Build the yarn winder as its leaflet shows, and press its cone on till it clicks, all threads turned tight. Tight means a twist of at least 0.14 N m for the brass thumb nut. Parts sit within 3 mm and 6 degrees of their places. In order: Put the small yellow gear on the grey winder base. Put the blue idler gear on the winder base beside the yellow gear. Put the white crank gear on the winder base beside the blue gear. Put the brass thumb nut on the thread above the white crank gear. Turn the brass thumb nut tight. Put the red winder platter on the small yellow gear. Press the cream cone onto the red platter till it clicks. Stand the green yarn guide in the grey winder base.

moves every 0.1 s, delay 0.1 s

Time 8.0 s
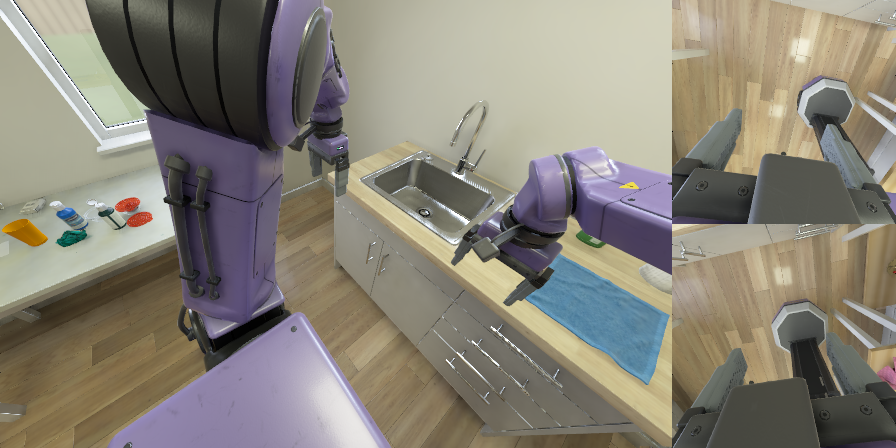C545 R569594307501600500560500420094e572523225 L495585370501600501559500420094e485505291 E553546

R510504503 B540498454
B529499468
R497499497
L488496493 B502500498
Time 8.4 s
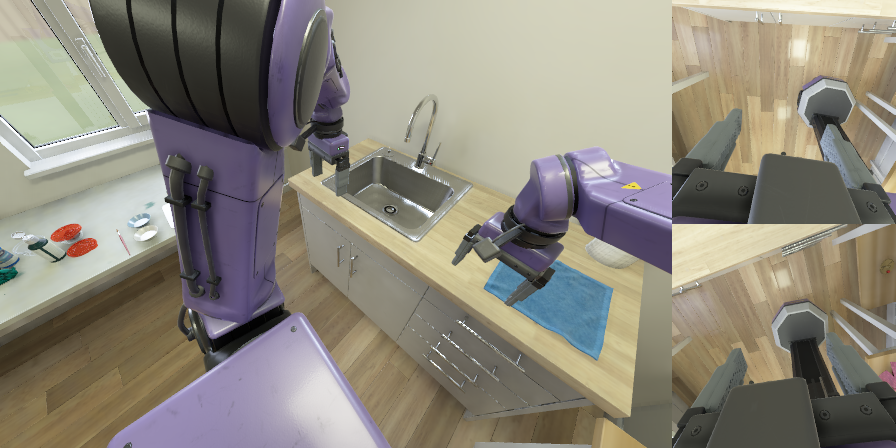C546 R568596305499600499560500420094e566522221 L494586370499600499560500420094e480505288 E553546

hold
B501500499
B503500497
B505500494
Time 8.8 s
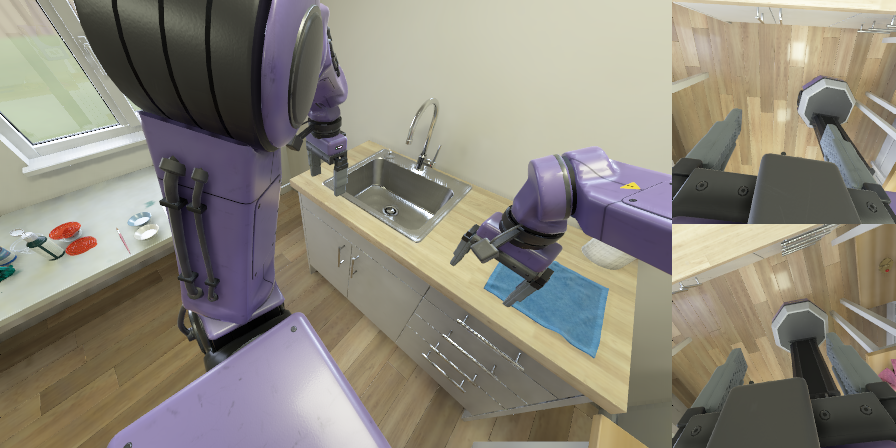C545 R569594306501600501560500420094e575522226 L495584370501600501559500420094e488505292 E553546

B506500492
B507500492
B507500492
L492497495 B507500492
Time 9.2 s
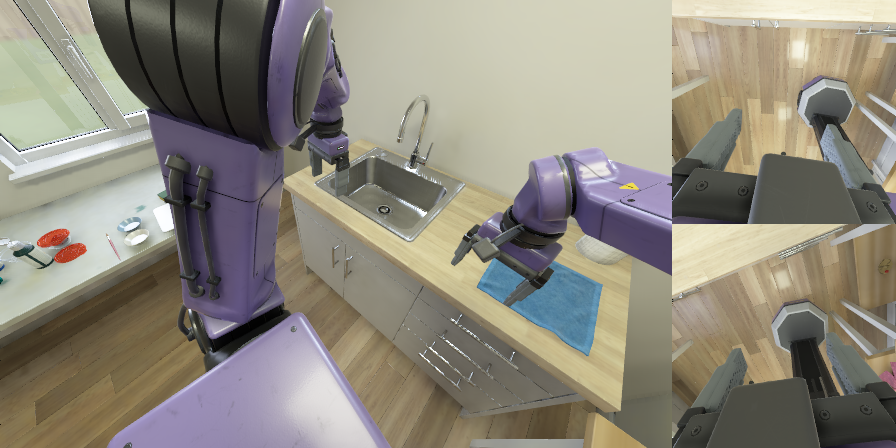C546 R568596306499600499560500420094e569523223 L494586370499600500560500420094e482505289 E553546

B508500491
B509500490
R505502503 B510500489
B510500488
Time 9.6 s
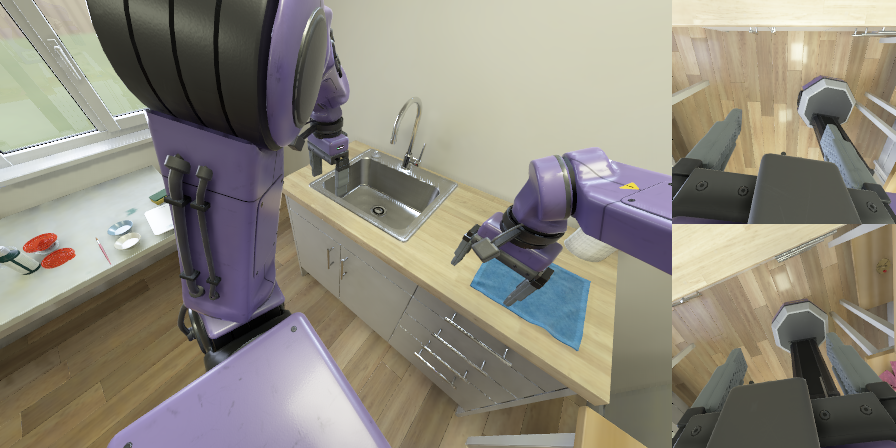C545 R569595306500600500560500420094e572523225 L495585370500600500559500420094e486505291 E553546

B511500488
B511500488
B511500488
B511500487
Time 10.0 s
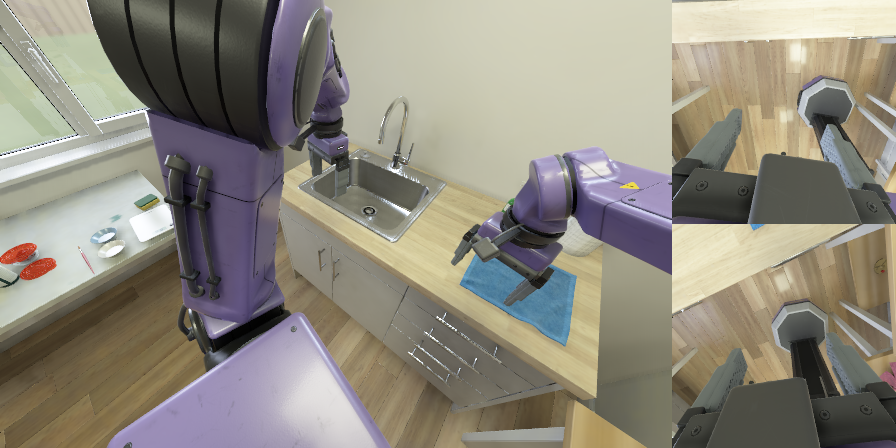C545 R569595306500600500560500420094e571523224 L495585370500600500559500420094e485505291 E553546

B511500487
B511500487
B511500487
B511500488
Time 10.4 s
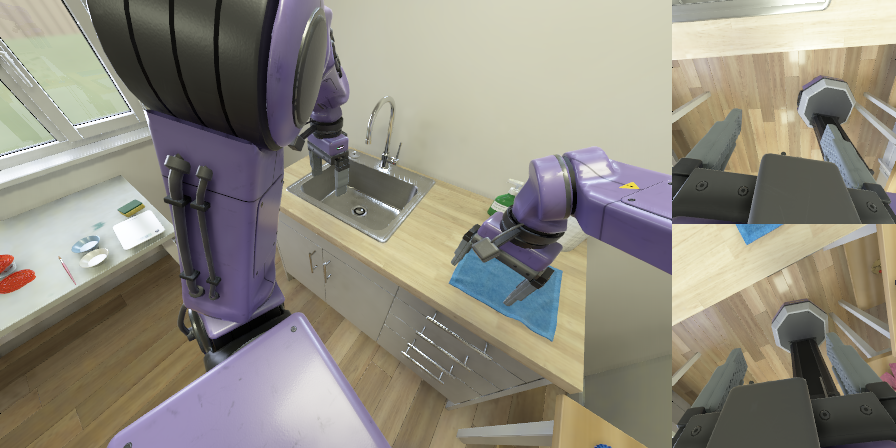C545 R569595306500600500560500420094e570523224 L495585370500600500559500420094e484505290 E553546

B511500488
B510500488
B510500489
B509500490
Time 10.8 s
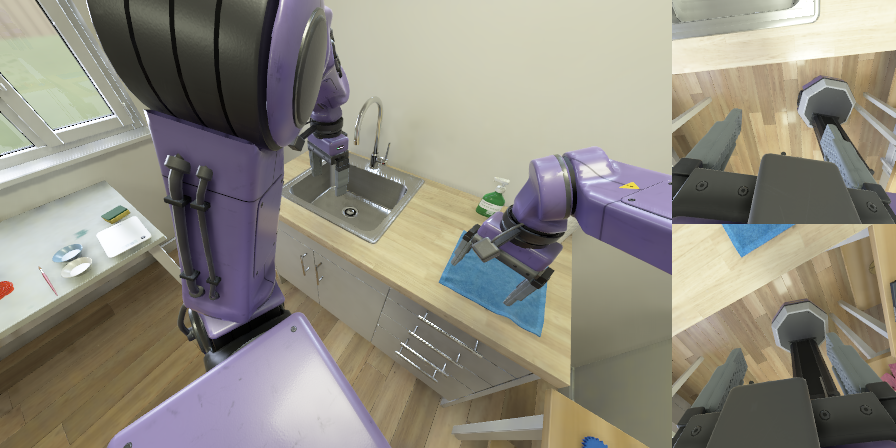C545 R569595306500600500560500420094e571523224 L495585370500600500559500420094e484505290 E553546

B509500490
B508500490
B507500492
B506500493
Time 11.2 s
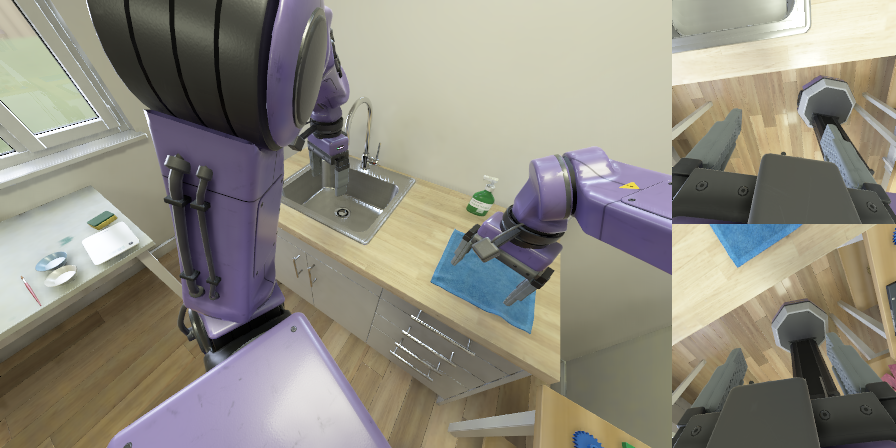C545 R569595306500600500560500420094e571523224 L495585370500600500559500420094e484505290 E553546

B506500494
B505500494
B504500496
B503500497
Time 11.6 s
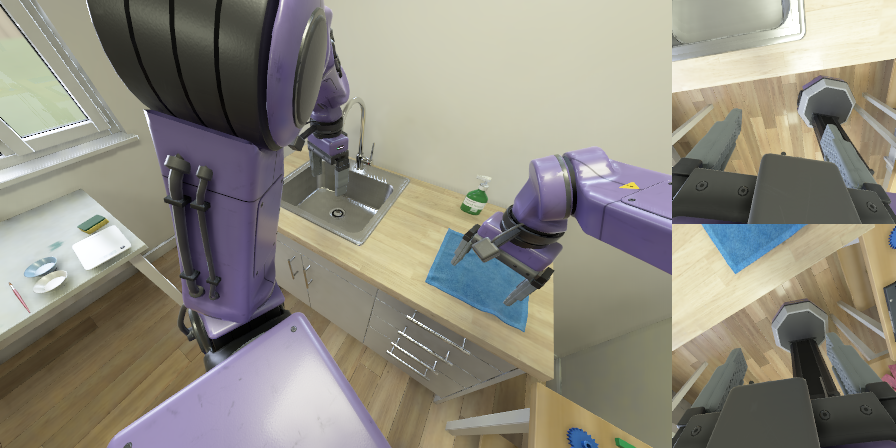C545 R569595306500600500560500420094e571523224 L495585370500600500559500420094e485505290 E553546

B502500498
hold
hold
hold
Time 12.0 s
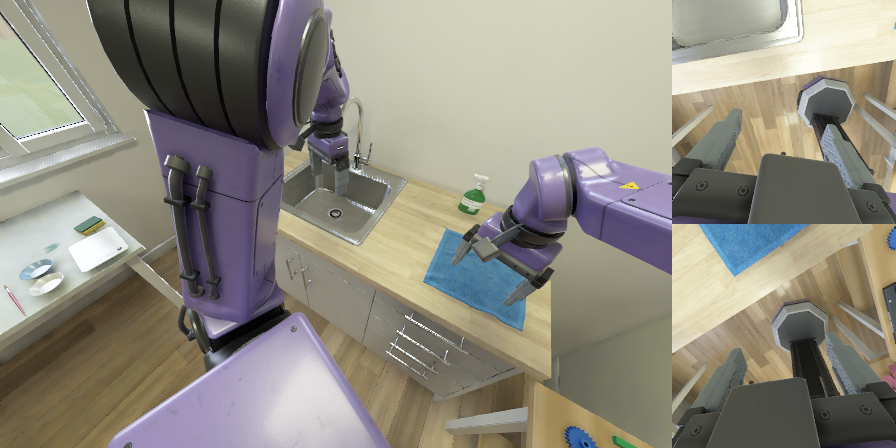C545 R569595306500600500560500420094e571523224 L495585370500600500559500420094e485505291 E553546

hold
hold
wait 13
B500500502
B500500506
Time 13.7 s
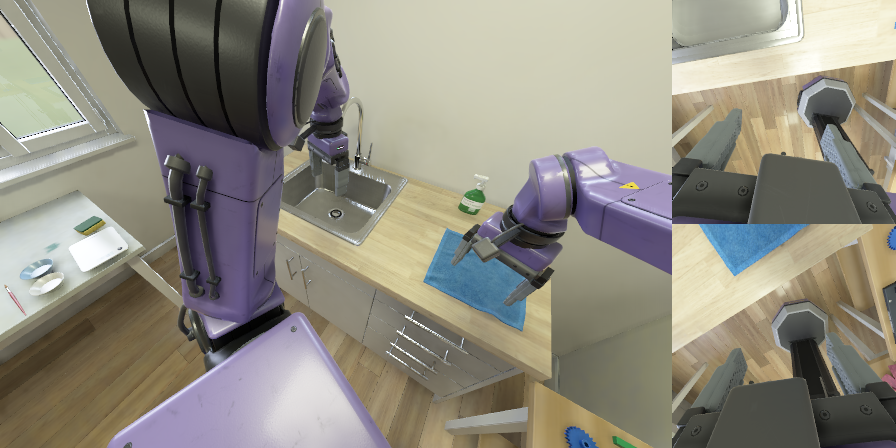C545 R569595306500600500560500420094e571523224 L495585370500600500559500420094e485505291 E553546

B500500510
B500500509
hold
hold
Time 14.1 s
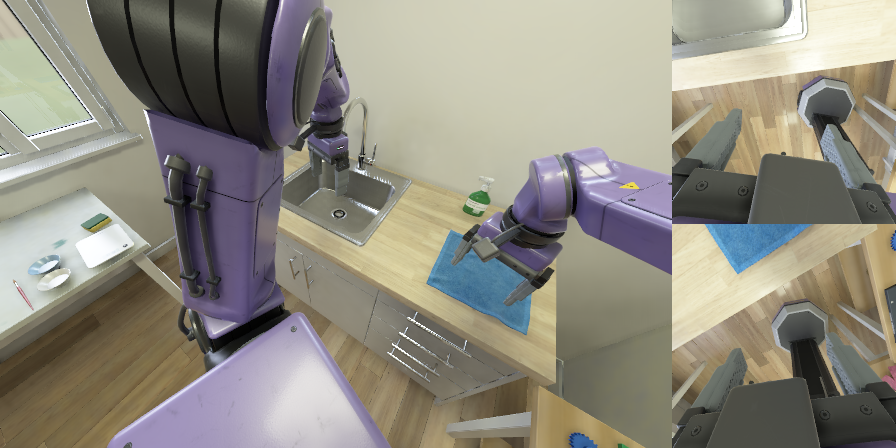C545 R569595306500600500560500420094e571523224 L495585370500600500559500420094e485505291 E553546

hold
hold
hold
hold
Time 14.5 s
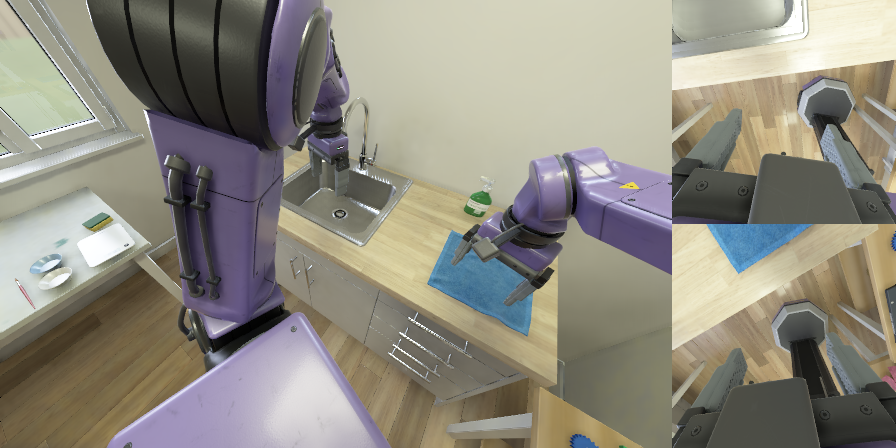C545 R569595306500600500560500420094e571523224 L495585370500600500559500420094e485505291 E553546

hold
hold
hold
hold
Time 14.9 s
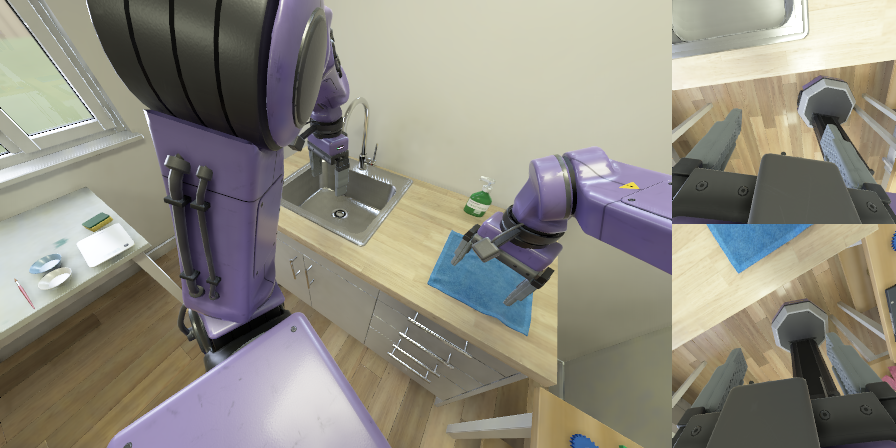C545 R569595306500600500560500420094e571523224 L495585370500600500559500420094e485505291 E553546

hold
hold
hold
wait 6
B494500502
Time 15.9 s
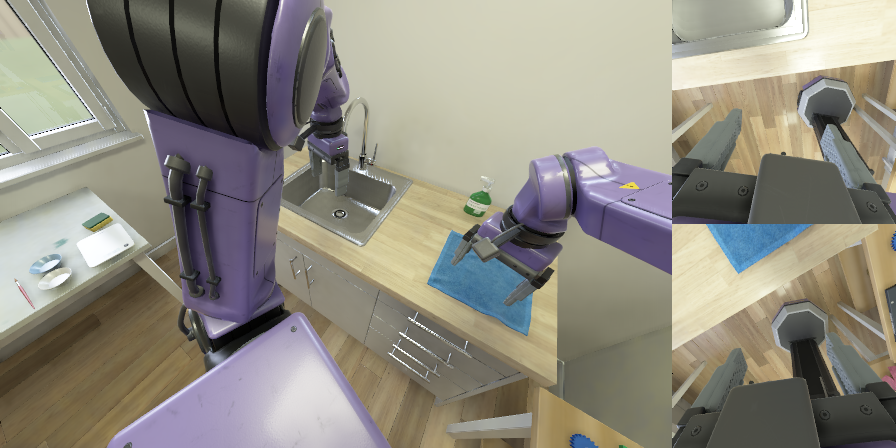C545 R569595306500600500560500420094e571523224 L495585370500600500559500420094e485505291 E553546

B481500507
B465500514
B452499519
B446499522
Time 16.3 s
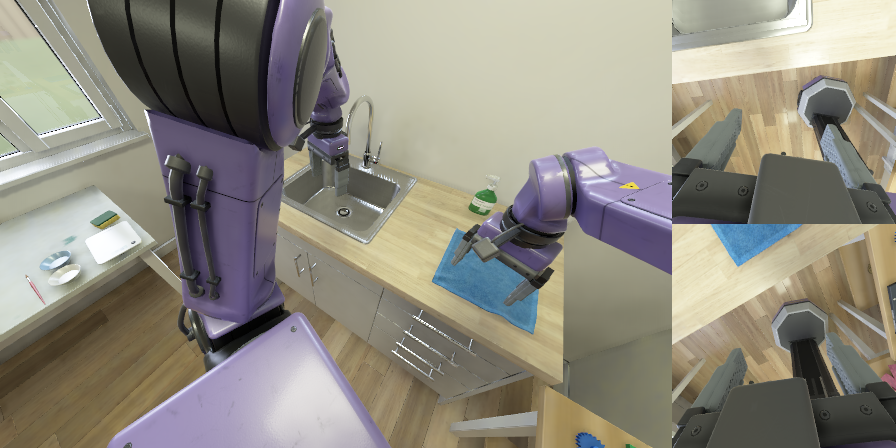C546 R568596306499600499560500420094e567522222 L494586370499600500560500420094e480505288 E553546

B446499521
B454499517
B468499512
B486500506
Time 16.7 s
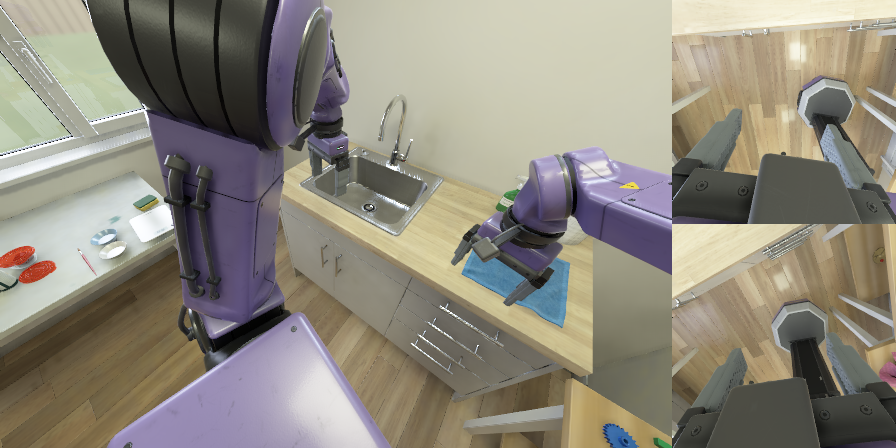C545 R569595306501600500560500420094e573523225 L495585371501600501559500420094e487505292 E553546

B497500508
B501500521
L501501502 B501500539
R495499500 B501500554
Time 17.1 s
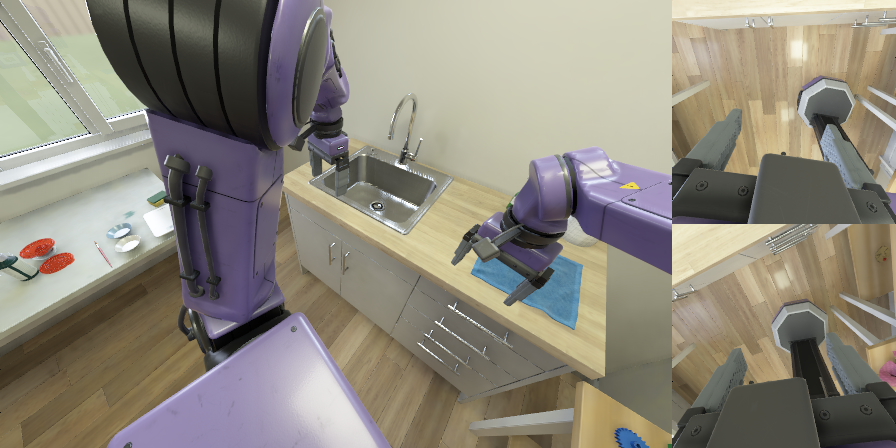C545 R568595306500600500560500420094e570523224 L495585370500600500559500420094e484505291 E553546

R493498500 L492499499 B500500565
B499500571
B499500571
B500500567
